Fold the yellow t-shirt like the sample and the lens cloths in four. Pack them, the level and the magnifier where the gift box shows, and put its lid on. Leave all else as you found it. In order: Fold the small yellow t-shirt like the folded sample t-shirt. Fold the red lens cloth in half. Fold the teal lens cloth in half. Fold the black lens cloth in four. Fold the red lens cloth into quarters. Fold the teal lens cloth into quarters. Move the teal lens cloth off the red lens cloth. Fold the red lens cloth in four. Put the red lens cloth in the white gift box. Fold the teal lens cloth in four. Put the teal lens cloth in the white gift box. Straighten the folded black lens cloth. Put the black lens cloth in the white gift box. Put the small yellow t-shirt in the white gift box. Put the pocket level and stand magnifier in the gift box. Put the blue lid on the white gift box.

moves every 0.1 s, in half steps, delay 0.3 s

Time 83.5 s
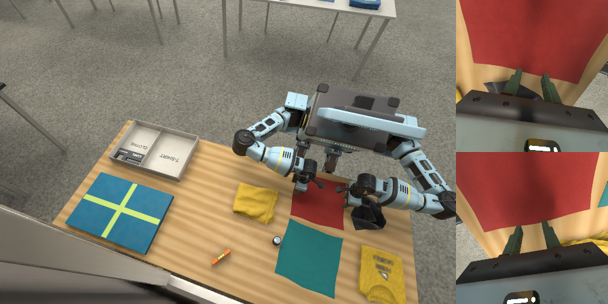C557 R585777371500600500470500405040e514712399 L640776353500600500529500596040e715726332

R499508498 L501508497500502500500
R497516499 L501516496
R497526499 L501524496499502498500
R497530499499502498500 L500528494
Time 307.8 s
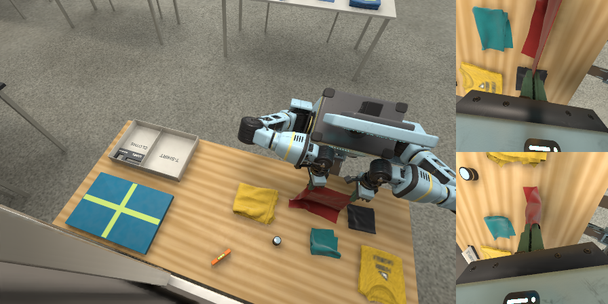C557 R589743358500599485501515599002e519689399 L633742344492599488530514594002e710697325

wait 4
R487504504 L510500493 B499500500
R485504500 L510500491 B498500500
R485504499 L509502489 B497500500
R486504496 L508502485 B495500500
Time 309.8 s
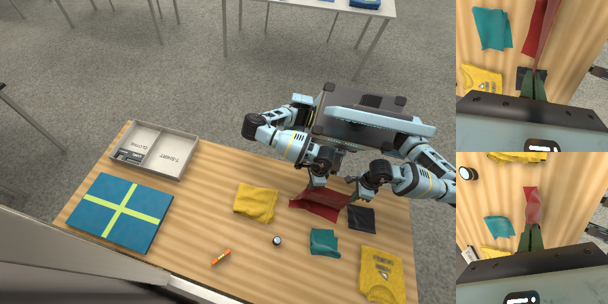C557 R590743358500599486501514599002e524691408 L633742344492599488531514594002e712700336

R478504471 L502502461 B484500500
R478504471e508496493 L502502461 B484499500
R478502471 L502502460 B484499500
R478502471 L502502460 B484499500
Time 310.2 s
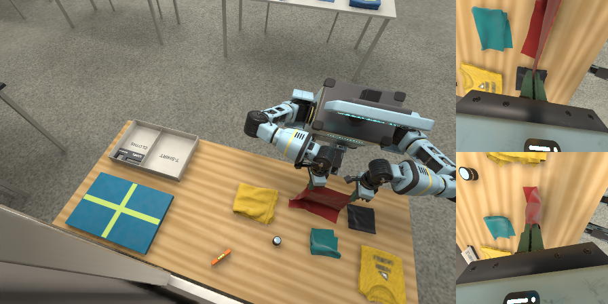C557 R589743358500599486501514599002e527692411 L633742345492599488531514594002e713700342

R478504471 L504502461 B484499499
R478504471 L505502463 B484499499
R479502473 L504502465 B485500500
R479502475 L503502463 B486500500
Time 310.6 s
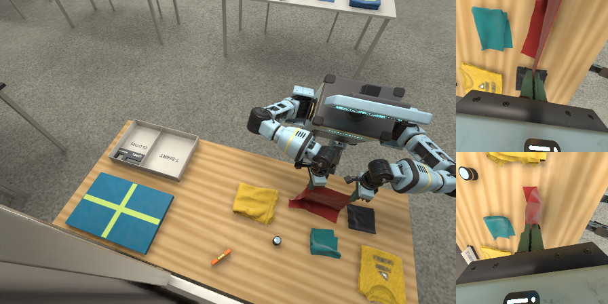C557 R590743358500599486501514599002e531692416 L633742344492599488531514594002e714701348

R479504475 L505502465 B487499500
R480504477502498506500 L504502467 B487499500
R479504481 L503502470 B488499500
R480502483 L506502473 B490500500
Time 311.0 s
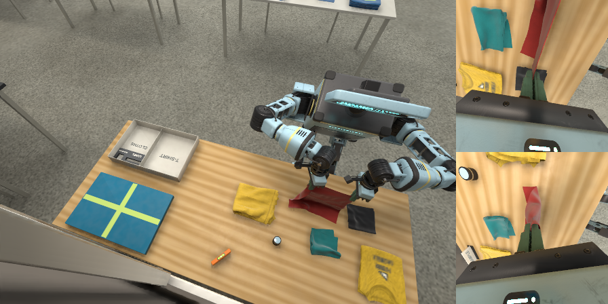C557 R590743358500599486501514599002e534693420 L633742345492599488531514594002e714702354

R482502483 L508502474 B491500500
R482504485 L509502476 B492500500
R482504491 L508502479e501492502 B494500500
R484504495 L507500483e501492502 B495500500
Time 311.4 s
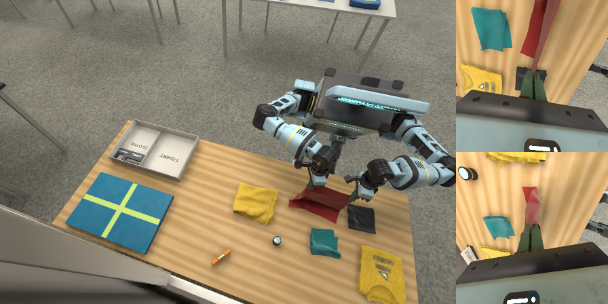C557 R590743358500599486501514599002e537694423 L633742345492599488531514594002e713703359

R484504495 L510500484 B497499500
L510502486 B498499500
hold
hold
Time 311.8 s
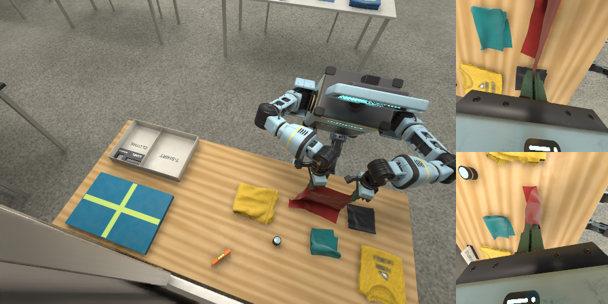C557 R590743358500599486501514599002e539694424 L633742345492599488531514594002e713702362

R485502500
hold
hold
R500500500500500500500 L500500500500500500500
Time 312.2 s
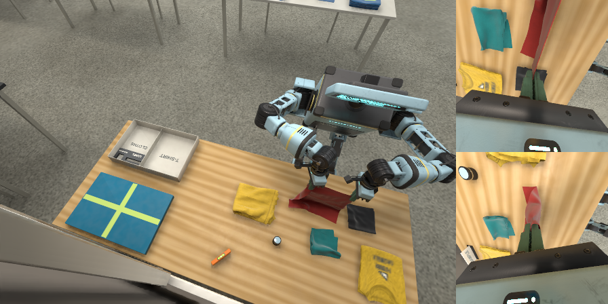C557 R590743358500599486501514599002e540695424 L633742345491599488531514594002e713702362

hold
hold
hold
hold
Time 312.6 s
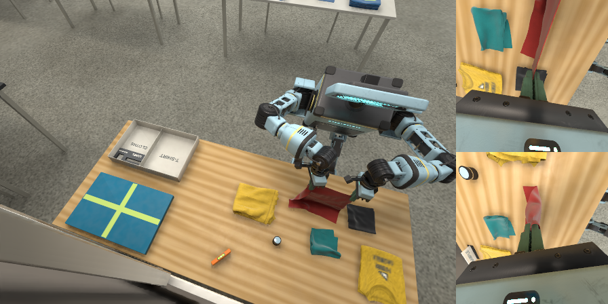C557 R590743358500599486501514599002e540695424 L633742345491599488531514594002e713703362

hold
hold
R494502502 L504502499
R497510509 L506510506498498501500
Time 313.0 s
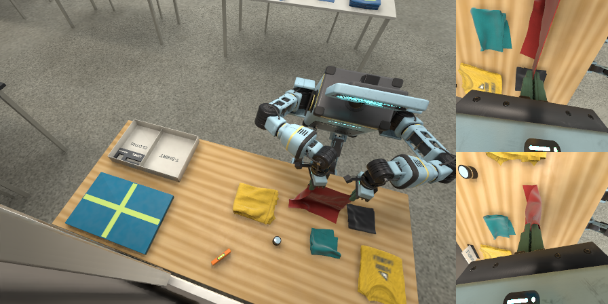C557 R590743358501599485501514599002e540695424 L633742345491599488532514594002e713703362

R502520518497500503500 L509520516496498501500
R505532530496500506500 L513532527494500500500
R506542538494498506500 L515540535492500501500
R508546539493498504500 L517546539492498502500
R509546541493500504500 L515546541492498502500
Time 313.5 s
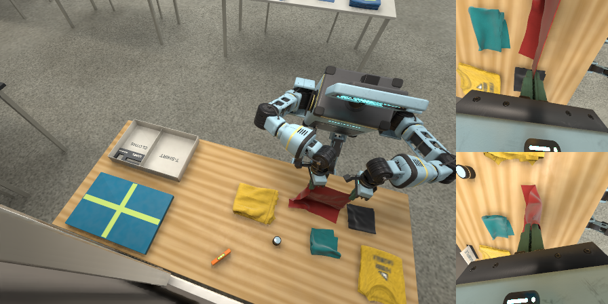C557 R591745360500599484501516599002e538695425 L633744347491599487531515594002e714703362

R509548541494500506500e487506511 L515544541492500502500e521510500
R509546541494498506500e489504510 L515544541492500502500
R510546543493498504500e492508507 L518544543492498502500
R510544545493500504500 L516544543492498502500
